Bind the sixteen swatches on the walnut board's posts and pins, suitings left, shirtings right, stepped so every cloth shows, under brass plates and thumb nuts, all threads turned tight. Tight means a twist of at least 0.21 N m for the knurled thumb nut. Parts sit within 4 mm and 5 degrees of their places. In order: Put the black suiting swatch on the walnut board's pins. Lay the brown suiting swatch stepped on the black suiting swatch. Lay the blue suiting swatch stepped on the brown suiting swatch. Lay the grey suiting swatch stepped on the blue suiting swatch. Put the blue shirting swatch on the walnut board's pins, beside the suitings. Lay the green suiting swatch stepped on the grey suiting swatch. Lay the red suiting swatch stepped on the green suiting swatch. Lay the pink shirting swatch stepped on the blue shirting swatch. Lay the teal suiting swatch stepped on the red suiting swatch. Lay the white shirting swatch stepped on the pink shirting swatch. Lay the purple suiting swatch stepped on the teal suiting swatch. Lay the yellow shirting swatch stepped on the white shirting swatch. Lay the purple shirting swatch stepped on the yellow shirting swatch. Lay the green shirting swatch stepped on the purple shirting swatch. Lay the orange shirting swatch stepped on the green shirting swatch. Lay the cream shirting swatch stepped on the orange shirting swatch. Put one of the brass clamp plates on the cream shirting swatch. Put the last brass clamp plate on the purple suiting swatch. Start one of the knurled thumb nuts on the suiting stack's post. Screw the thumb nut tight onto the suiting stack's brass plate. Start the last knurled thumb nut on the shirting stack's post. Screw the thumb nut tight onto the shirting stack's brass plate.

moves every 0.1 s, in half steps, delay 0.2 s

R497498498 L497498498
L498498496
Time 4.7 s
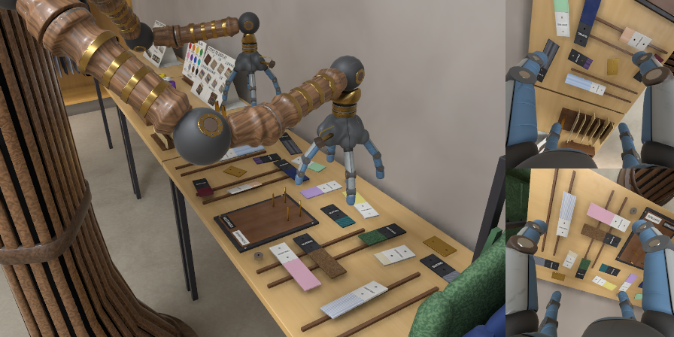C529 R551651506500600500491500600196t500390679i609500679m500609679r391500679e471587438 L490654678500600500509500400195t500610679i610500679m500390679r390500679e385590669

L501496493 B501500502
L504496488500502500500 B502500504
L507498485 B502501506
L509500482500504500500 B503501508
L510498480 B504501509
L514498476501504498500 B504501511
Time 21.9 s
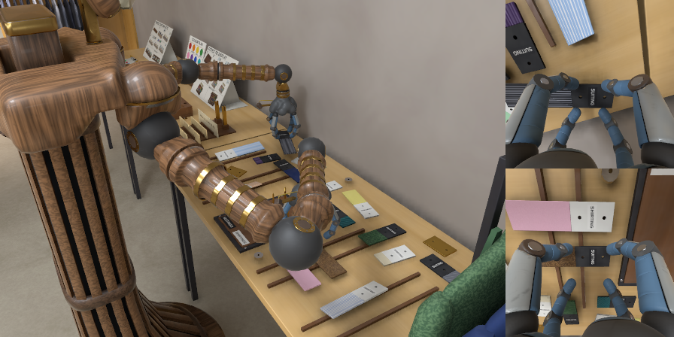C529 R534714529500600500529500596092t500444679i555500679m500555679r445500679e514642427 L524715716501600501423500563066t500543678i544503678m497457678r457497678e421633698

L489464385497530500500e500488503
L488466383498530503500e510490497
L488470383498530503500e518492494
L490476383497530500500e519496492
L489482382497530500500e524500489
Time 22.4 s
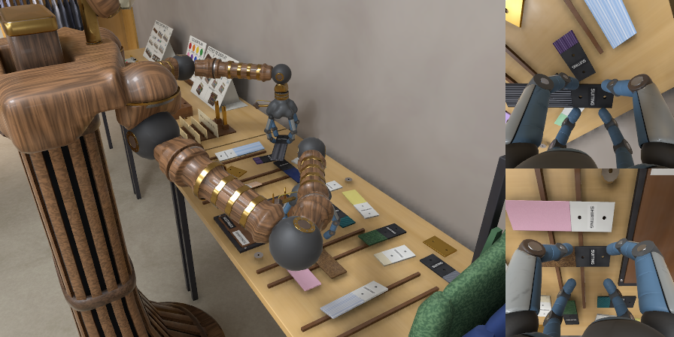C529 R534714529500600500529500596092t500444679i555500679m500555679r445500679e514642427 L521706685500600501444499583066t500543678i544503678m497457678r457497678e417629701

L487488380497532500500e530502485
L490492380499532502500e535502482
L490496380499532502500e545506475
L487498380499530502500e543506475
R497498500 L486500382497530500500e545506472
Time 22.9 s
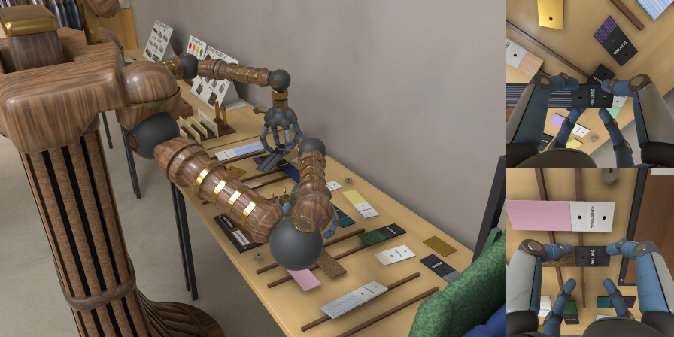C529 R534714529500600500529500596092t500444679i555500679m500555679r445500679e514642427 L518703652501600501471499596066t500543678i544503678m497457678r457497678e422628698

L488500383497532500500e553504465
L489498382499532502500
L488498383499530502500
L488502383497530500500
L487502388497530500500e557504451
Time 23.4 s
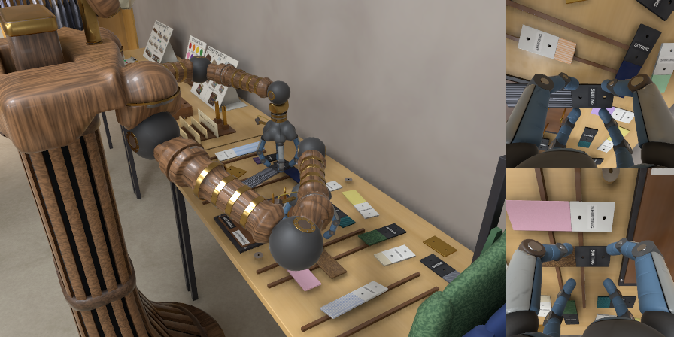C529 R534714529500600500529500596092t500444679i555500679m500555679r445500679e514642427 L515703618500600501501499600066t500543678i544503678m497457678r457497678e436629689

L488500402497526500500e554498451
L490500419498520499500
L491502437498516499500
L492500455500512500500
L495498478
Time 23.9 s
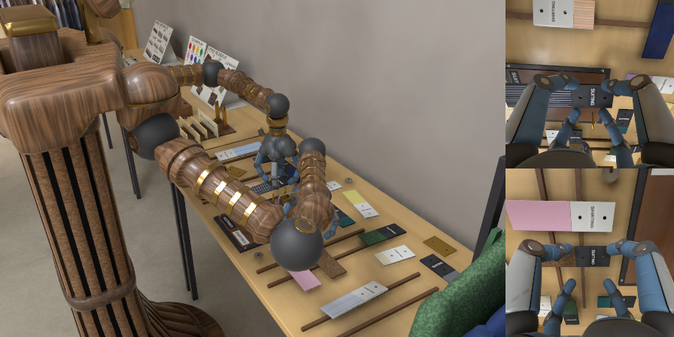C529 R534714529500600500529500596092t500444679i555500679m500555679r445500679e515642427 L513703593500600500523500597066t500543678i544503678m497457678r457497678e450629677

L497498495497502500500
hold
hold
hold
hold
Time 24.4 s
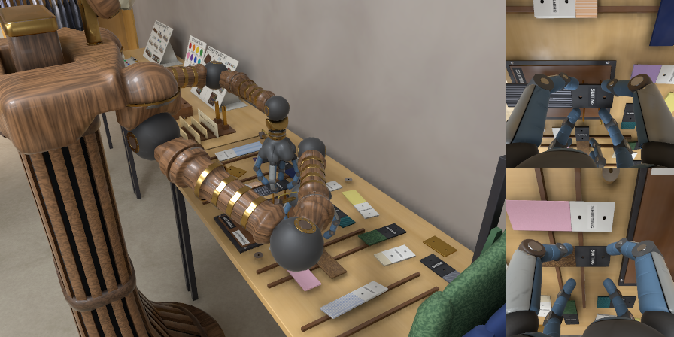C529 R534714529500600500529500596092t500444679i555500679m500555679r445500679e515642427 L512704587500600500529500596066t500543678i544503678m497457678r457497678e453630673

R497512500 L496504499501498498500
R496528502 L496508499501496498500
R496534502498500499500 L496508499
R498532503 L497508500
R498526503 L499508502
R497518500 L497508500
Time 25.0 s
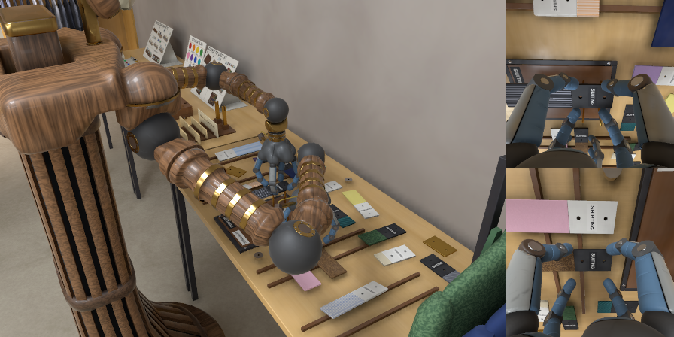C529 R534719529500600500529500596092t500444679i555500679m500555679r444500679e514645427 L512705586501600500527500596066t500543678i544503678m497457678r457497678e453631673

R497508500 L497506500501500498500
L497506500
L497506500
hold
hold
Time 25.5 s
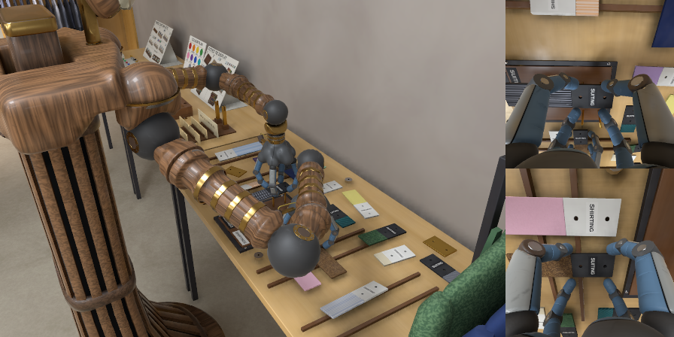C529 R534724530500600500529500596092t500444679i555500679m500555679r444500679e513647428 L512707587502600501527499596066t500543678i544503678m497457678r457496678e453632673

hold
hold
Rt500506500i494500500m500494500r506500500 L499502502498500506500
Rt500511500i489500500m500489500r511500500 L499500502498500509500
Rt500512500i488500500m500488500r512500500 L500500500498502506500
Rt500503499i495500499m500495499r505500499 L501502498
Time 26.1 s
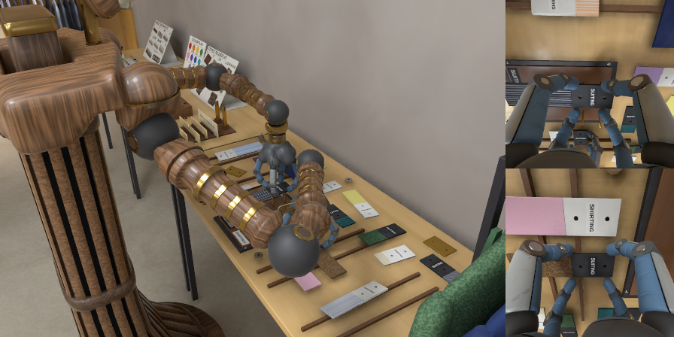C529 R534724530500600500529500596086t500447679i553500679m500553679r447500679e513647428 L512707587500600501527499596066t500543678i544504678m497457678r457496678e454632672

Rt500506498i491500497m500491497r510500497 L500502500499500502500
R497500500t500507498i490500497m500490497r511499497 L499502502
Rt500507498i489501497m501490497r510499497 L498502503
Rm502490497r509499497 L496502505
L496502505
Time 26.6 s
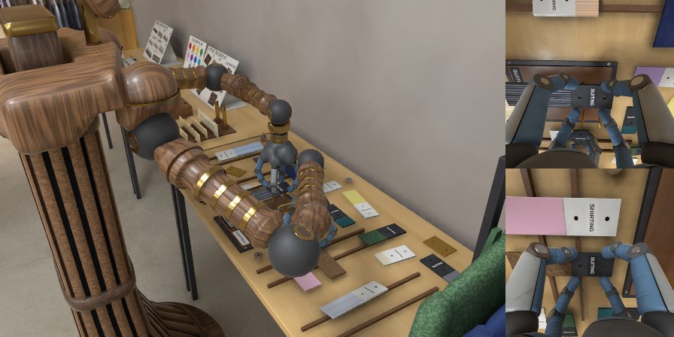C529 R534724530500600500529500596069t500456678i545498678m498545678r456502678e514647428 L513707587498600500527500596066t500542678i544504678m497457678r457495678e454632672

L495502503
L493502502
L492502501
L494500498
L495498496
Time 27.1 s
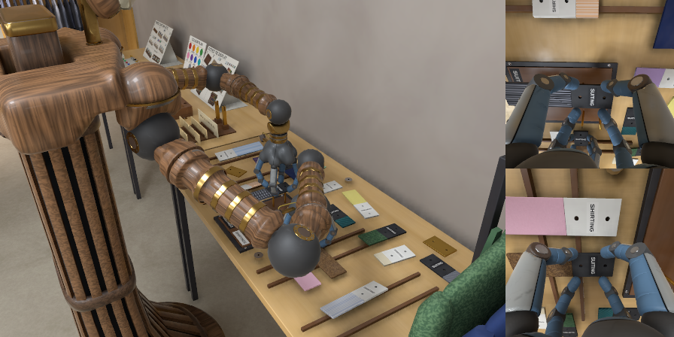C529 R534724530500600499529501596067t500456678i544497678m497543678r456503678e514647428 L512707587498600500528500596065t500542678i544504678m497457678r457495678e454632672

L497498495
L498498496
L500500500
L499504502e501498498
L499504502
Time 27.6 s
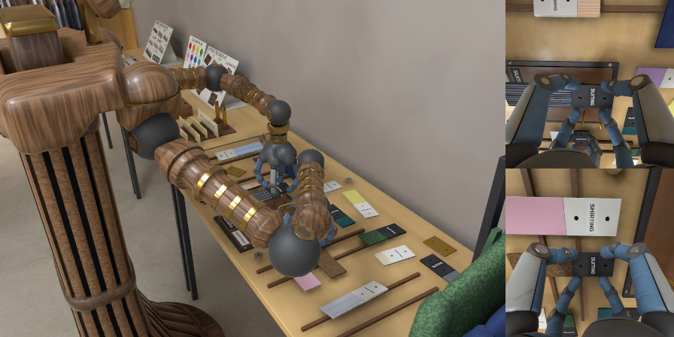C529 R534724530500600499529501596067t500457678i544497678m497543678r456503678e514647428 L512707587498600500527500596065t500543678i544504678m497458678r457496678e454632672

hold
hold
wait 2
L498502499503500502500
L498506496509500505500
L498512496
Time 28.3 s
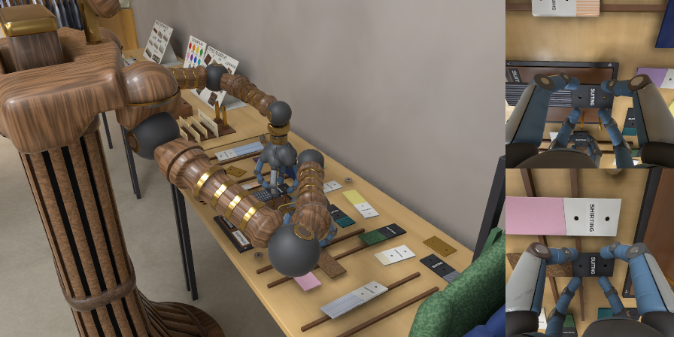C529 R534724530500600499529501596066t500457678i543497678m497542678r456503678e513647428 L512708587497600500527500596065t500543678i544504678m497458678r457496678e454632672

L498516499
L497520500
L497522500498502499500
L497526500497500498500
L499528502495500496500
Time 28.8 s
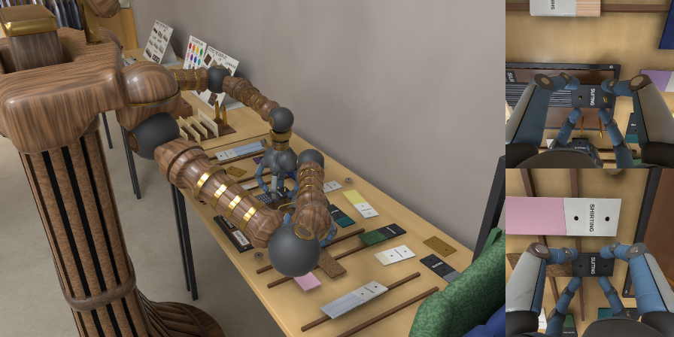C529 R534724530500600499529501596066t500457678i543497678m497542678r456503678e513647428 L512712586495600504527497596065t500543678i544504678m497458678r457496678e456633669

L497526500
L496524502497500498500e493514502
L497522500e495510503
L497518500496500499500e496510502
L497514500e494514501
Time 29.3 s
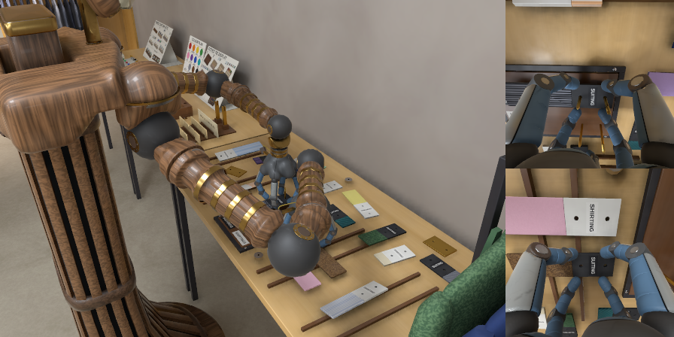C529 R534724530500600499529500596066t500457678i543497678m497542678r456503678e513647428 L512720587497600501527499596065t500543678i544505678m497458678r457496678e454638670

L497510500498500499500e496512499
L497506500e500506497
Le501502498
hold
hold
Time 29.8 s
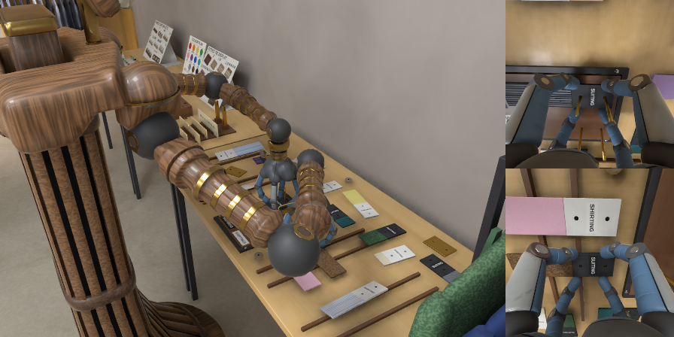C529 R534724530500600499529501596066t500457678i543496678m497543678r456503678e513647428 L512723587498600500527501596065t500543678i544505678m497458678r457496678e453640670

hold
L497498500t500499500i497496499m503502499r503504499
L497484500t500508500i507496500m503492500r493504500
R497498500 L497464500t500514501i513496501m503485501r486504501
R497488500 L499440502t500514501i514496501m503484501r485503501
R496472502 L498426506500496500500e504462508
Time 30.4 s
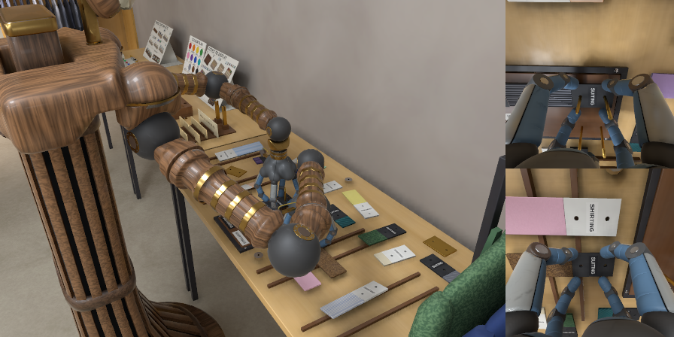C529 R534724530500600499529501596067t500457678i544496678m496543678r456503678e513647428 L512721587498600500527501596072t500547678i546502678m499455678r455499678e453640671

R493454512500508500500 L501428531500480500500t500503500i504499500m500496500e491464521
R488442529500520500500 L504440562500464500500i501500500m500499500e476472534
R478444554500540500500e537500547 L508466593500446500500e460488545
R468450576500560500500e545512572 L512490611500436500500e450500547
R463458588500568500500 L512506614502434501500e448512543
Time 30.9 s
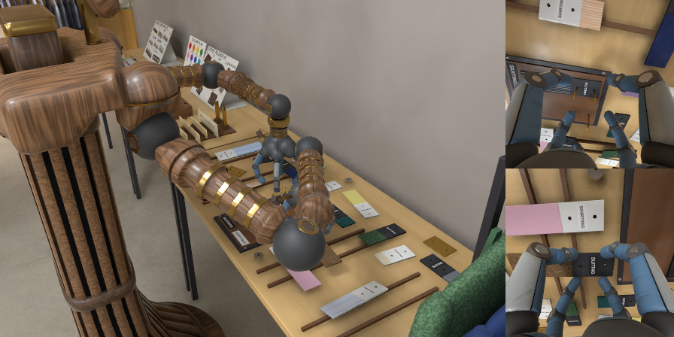C529 R532713534500600500540500592067t500457678i544496678m496543678r456503678e516645430 L513704596499600500507500600096t500558679i558500679m500442679r442500679e450631676

R462464590500568500500 L510514610503434500500e450514537
R462474590500570500500 L510524607503434500500e455516531
R462482590500572500500 L511530605501436498500e456520527
R460492593500574500500 L511532608501434498500e456524524
R460498596500574500500 L512528614501432498500e461520520
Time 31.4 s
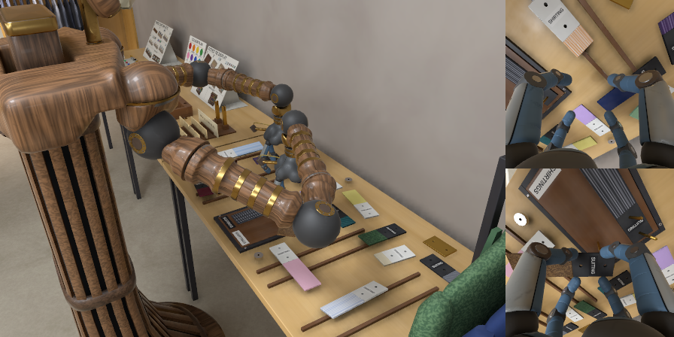C529 R523703558500600500588500547067t500457678i544496678m496543678r456503678e528650453 L517708627498600499446500584096t500558679i558500679m500442679r442500679e436633689

R461502589500568500500e522506599 L510524607501438498500
R466502575500560500500e532458579 L508518593504446498500
R474502559501548498500e534438557 L505512571504456498500
R482502542503536500500e525444543 L503510551501468498500
R489500524503522500500e513468526 L502506530501482498500
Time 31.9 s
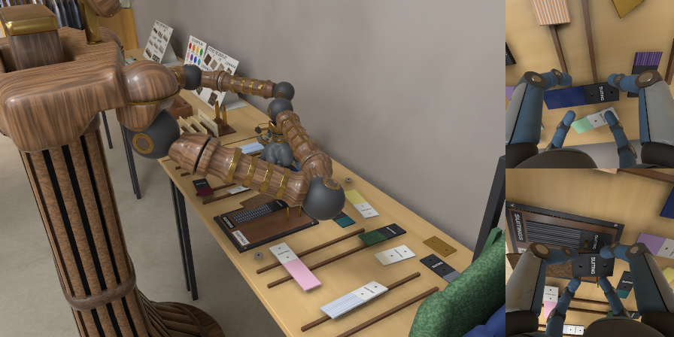C529 R514704582500600498599500484067t500457678i544496678m496543678r456503678e535652481 L521715656499600500408499539096t500558679i558500679m500442679r442500679e425638694

Re504488508
L498498499
hold
R498498499 L498498499500500500500
hold
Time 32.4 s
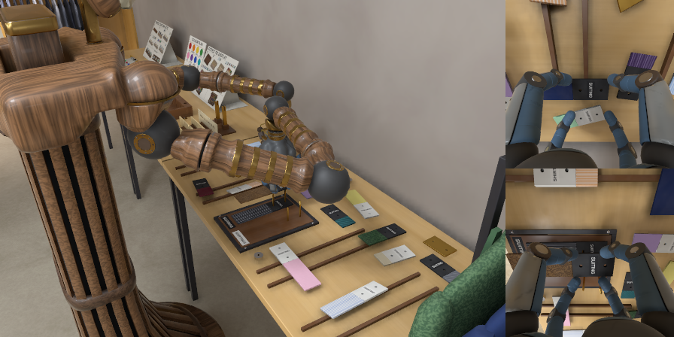C529 R512704587500600499596500471067t500457678i544496678m496543678r456503678e539644487 L521716661500600500404500528096t500558679i558500679m500442679r442500679e423639695

hold
hold
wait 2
R498502496502502501500 L498512499
R498506496 L498528499
R497510498 L498536499
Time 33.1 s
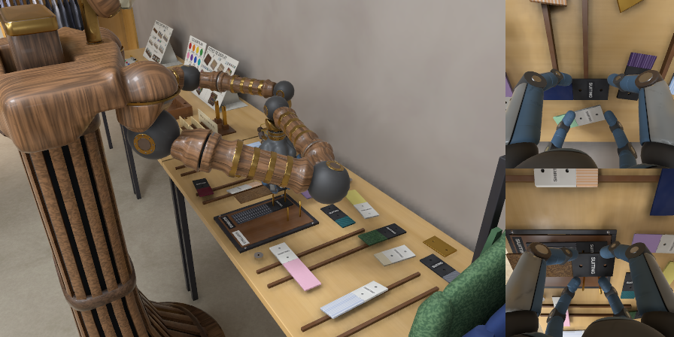C529 R512704587500600500596500471067t500457678i544496678m496543678r456503678e539644487 L521716661500600500404500528096t500558679i558500679m500442679r442500679e423639695

R498510499 L499532502
R498508499 L497526500
R497506500 L498520499
R497506500
R498504499 L498500499
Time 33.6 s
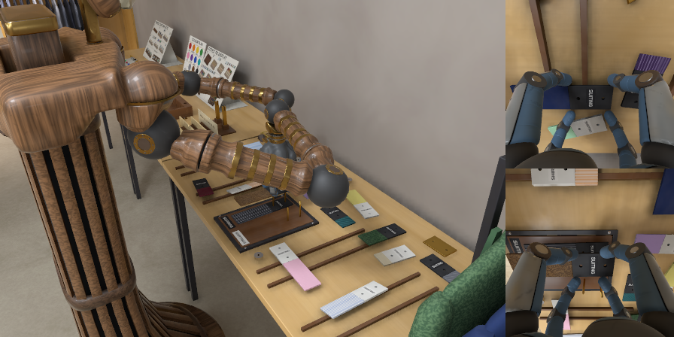C529 R512707587499600500596501470067t500457678i544496678m496543678r456503678e538646486 L521725661500600500404500528096t500558679i558500679m500442679r442500679e423644694

hold
R498500499
hold
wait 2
R498502496506502499500 Lt500494500i494500500m500506500r506500500
R499506494509502502500 Lt500489500i488500500m500511500r511500500
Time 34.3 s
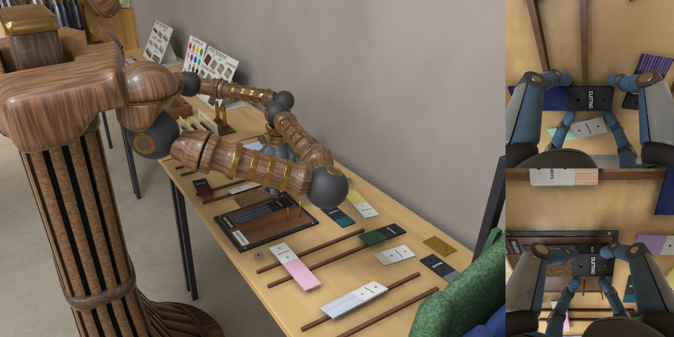C529 R512708587499600500596501471067t500457678i544496678m496543678r456503678e538647486 L522726661500600500404500528096t500558679i558500679m500442679r442500679e422645693

R498512496508500503500 Lt500488500i488500500m500512500r512500500
R498516499 Lt500496500i497500500m500503500r503500500
R498520499498500499500 Lt500499498i497499498m501504498r504501498
R498522499 Lt500496498i492499497m502508497r508502497
R497522500497500498500e501502508 Lt500495498i491498497m502509497r510502497
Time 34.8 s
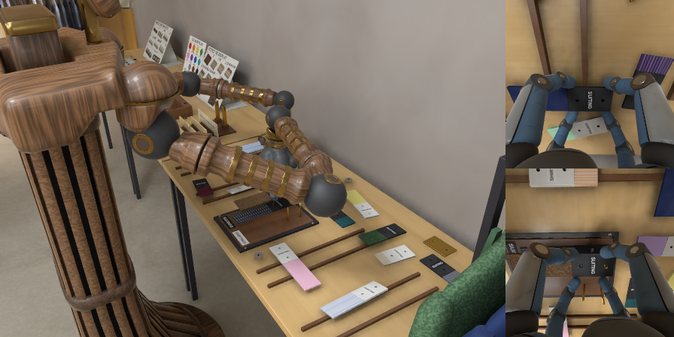C529 R512710586498600505595503470067t500457678i544496678m496543678r456503678e536650482 L522726661500600500404500528080t500550680i550501680m499450680r449499680e422645693

R497522500 Lr508502498
R497522500497498498500
R497522500 Lm502507498r508503498
R497518500498500499500 Li492497498
R498516499498500499500
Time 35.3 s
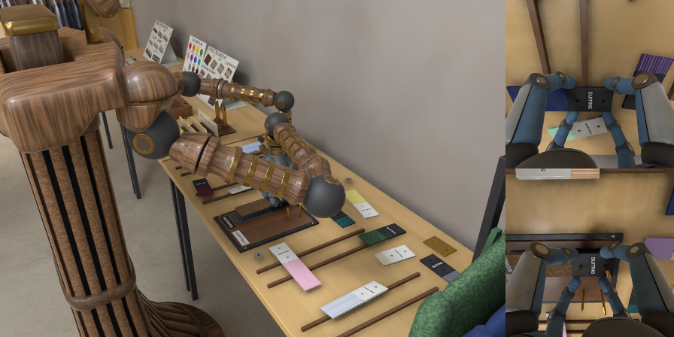C529 R512717586500600502596501471066t500457678i544496678m496543678r456503678e536652484 L522726661500600500404500528079t500550678i550501678m499451678r450499678e423645693

R498512499498500499500
R497508500498500499500
hold
R498502499 Li492496498m503507498r508504498
hold
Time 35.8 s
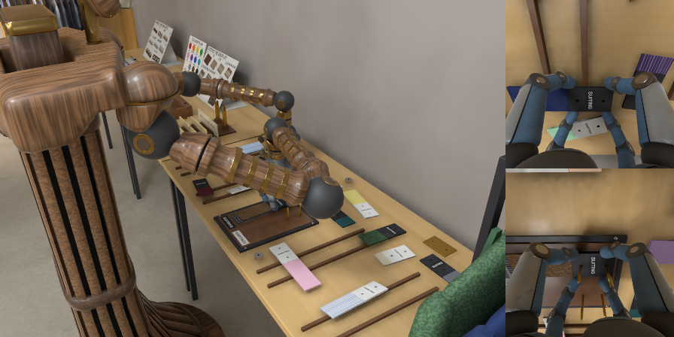C529 R512722587501600501596499471066t500457678i544496678m496543678r456503678e535653485 L522726661500600500404500528079t500550678i550501678m499451678r450499678e423645693

hold
R498500499t500503499i493504497m503494498r506497498
R498498499t500497500i501504499m503502500r499497500
R498484499t500490501i509504500m504510501r491497501
R498464499t500488501i512504501m504513501r488497501e509478507 Lm504507498r508505498
R498442499t500490501i511502501m502512501r489499501e513468510
R505430494500498500500t500496501i506500501m500506501e512464504
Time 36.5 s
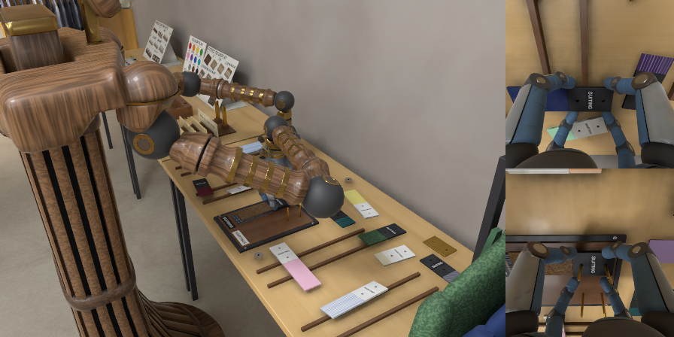C529 R512719587501600501596500471077t500451678i548500678m499548678r452501678e536653485 L522726661500600500404500528080t500550678i550501678m499451678r450500678e423645693

R533436475500486500500i502500500m500502500e510460475 L498488499
R564450454500474500500e507456447 L497474498
R584468439499468502500e500460429 L497458490500506500500i492495498
R593482431499464502500e493468425 L497446478500514500500
R596494430498462499500e489474427 L494444449500530500500
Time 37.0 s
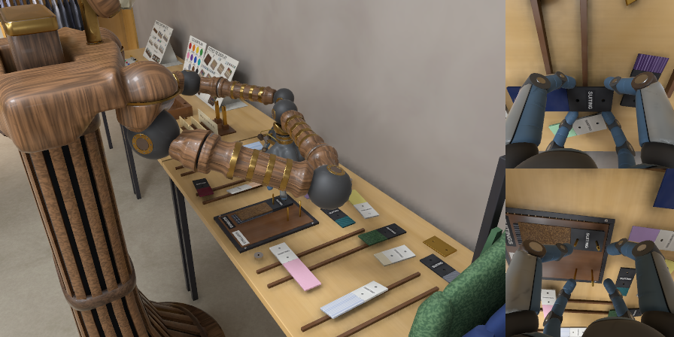C529 R522704580501600501599499484092t500444679i556500679m500556679r444500679e539642479 L521723661500600500404500529080t500550678i550501678m499451678r450500678e422644694

R596500430498464499500e487478436 L489450423500546500500
R597504432498464499500e486480440 L486452405500556500500
R596506430498462499500e487478449 L486454395500562500500
R594506432498462499500e488480457 L486460392499566502500m505507498r508506498
R596504433501462498500e487484462 L485468389499566502500
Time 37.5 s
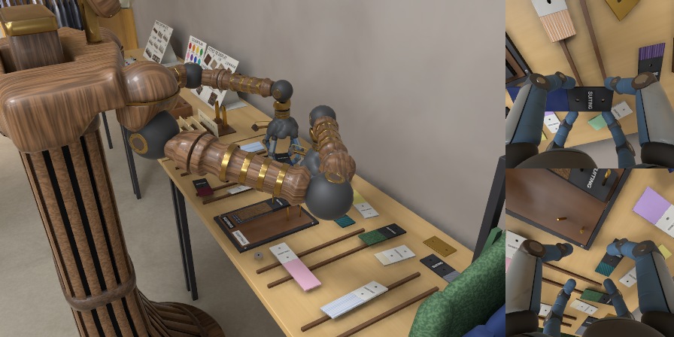C529 R549703560500600500598500521092t500444679i556500679m500556679r444500679e535635458 L519708642501600500423500564080t500550678i550501678m499451678r450500678e427636694

R596506433501462498500e489486471 L485482389499568502500
R594508432498462499500e492490478 L484496388499570502500
R593512433498464499500e494494485 L484502388500568500500
R593514433500464497500e499490494 L485502394500564500500
R593514433500462497500 L486500405497558500500
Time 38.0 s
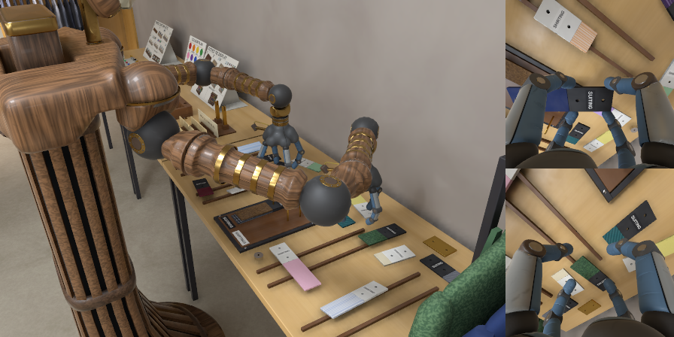C529 R576706541499600500584501555092t500444679i556500679m500556679r444500679e531630447 L516703611500600501479499598080t500550678i550501678m499451678r450500678e440631686

R592516435500462497500 L486500420497548500500
R592518435498462496500e507500513 L489500440497536500500e532498466
R592518435498464496500e513498523 L492500458498526499500e524494476
R592518438500464497500e515504532 L496500479498514499500
R588516440500464497500e519508540
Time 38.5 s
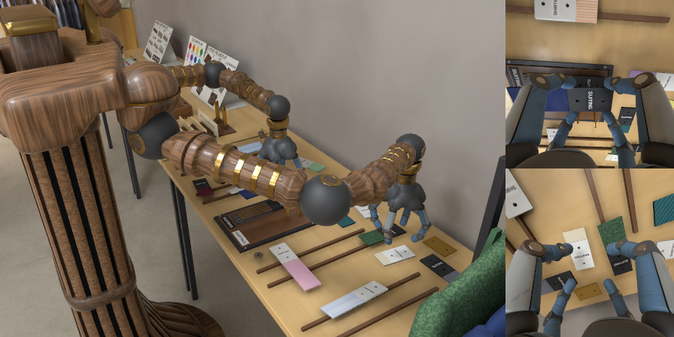C529 R603711522499600500558500581092t500444679i556500679m500556679r444500679e531629446 L513704589500600500526500597080t500550678i550501678m499451678r450500678e452630674

R576514445498468496500e519502540
R564514454498474496500 L496498502m506507498
R550508466498480496500
R533504478500486497500
R515502491
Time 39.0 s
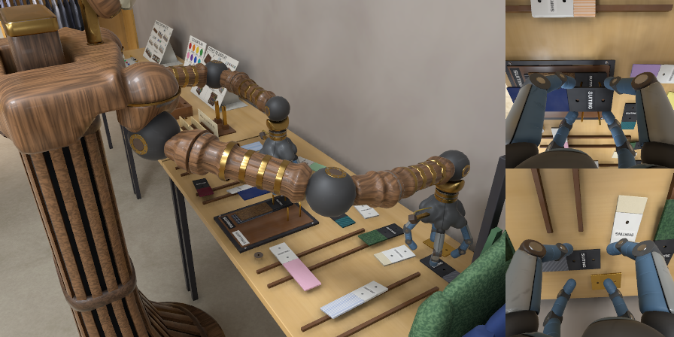C529 R626716506499600500532500595092t500444679i556500679m500556679r444500679e535629454 L513704587500600500529500596080t500550678i550501678m499451678r450500678e453630673

R500500500497498498500
hold
hold
hold
hold
